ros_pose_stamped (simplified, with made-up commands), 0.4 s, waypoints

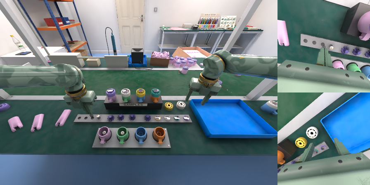R 568 -298 94, -1 0 -100, -34 -94 0, 66. L 514 251 72, 0 -1 -100, -1 -100 1, 1. Base. Head 0 42. Camera 232 0 455, 74 0 -67, 0 -100 0
right_pose: {position: {x: 0.5678, y: -0.2978, z: 0.0941}, orientation: {x: -0.985, y: 0.173, z: 0.004, w: 0.000}}
right_gripper: {position: 0.0664}
left_pose: {position: {x: 0.5140, y: 0.2507, z: 0.0717}, orientation: {x: 1.000, y: -0.005, z: -0.002, w: 0.003}}
left_gripper: {position: 0.0009}
base: {forward: 0.0000, left: 0.0000, turn_left: 0.000}
head: {pan: 0.001, tilt: 0.734}

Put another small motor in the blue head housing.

right_pose: {position: {x: 0.5680, y: -0.2980, z: 0.0937}, orientation: {x: -0.985, y: 0.173, z: 0.004, w: 0.001}}
left_pose: {position: {x: 0.4883, y: 0.1783, z: 0.1017}, orientation: {x: 1.000, y: -0.007, z: -0.003, w: 0.002}}
left_gripper: {position: 0.0000}
base: {forward: -0.0002, left: 0.0000, turn_left: 0.000}
head: {pan: 0.017, tilt: 0.732}
